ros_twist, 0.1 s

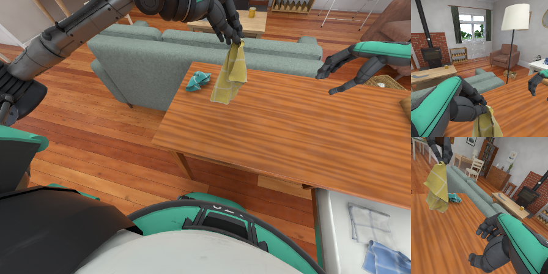R 519 -222 1004, -2 32 -95, 80 58 18, 40, tips 15 19 125, 21 74 125, 4 74 125, -12 75 122, -27 77 109. L 524 51 1092, 9 -64 -76, -95 17 -25, 0, tips 16 -42 125, 22 -54 127, 4 -50 126, -12 -46 121, -28 -49 109. Base. Head 15 54. Camera 122 19 1277, 46 15 -87, 26 -97 -3

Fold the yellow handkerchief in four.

right_twist: {linear: {x: 0.006, y: 0.002, z: -0.001}, angular: {x: 0.00, y: 0.00, z: 0.00}}
right_gripper: {position: 0.040}
right_thumb: {thumb_x: 0.000, thumb_y: 0.000, thumb_z: 0.000}
right_index: {index_x: 0.000, index_y: 0.000, index_z: 0.000}
right_middle: {middle_x: 0.000, middle_y: 0.000, middle_z: 0.000}
right_ring: {ring_x: 0.000, ring_y: 0.000, ring_z: 0.000}
right_little: {little_x: 0.000, little_y: 0.000, little_z: 0.000}
left_twist: {linear: {x: 0.000, y: 0.000, z: 0.000}, angular: {x: 0.00, y: 0.00, z: 0.00}}
left_gripper: {position: 0.000}
left_thumb: {thumb_x: 0.000, thumb_y: 0.000, thumb_z: 0.000}
left_index: {index_x: 0.000, index_y: 0.000, index_z: 0.000}
left_middle: {middle_x: 0.000, middle_y: 0.000, middle_z: 0.000}
left_ring: {ring_x: 0.000, ring_y: 0.000, ring_z: 0.000}
left_little: {little_x: 0.000, little_y: 0.000, little_z: 0.000}
cmd_vel: {linear: {x: 0.000, y: 0.000}, angular: {z: 0.00}}
head: {pan: 0.00, tilt: 0.00}
